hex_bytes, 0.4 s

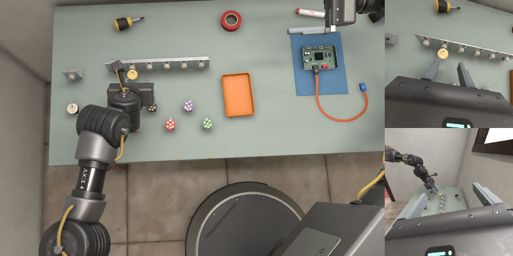R 212 641 392, -100 7 -4, -6 -36 93, 110. L -152 890 297, -1 80 60, 100 0 2, 44. Camera 964, 0 98 19, 100 0 0

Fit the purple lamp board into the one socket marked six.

800800800800800800000699BF46A86788C79D4902
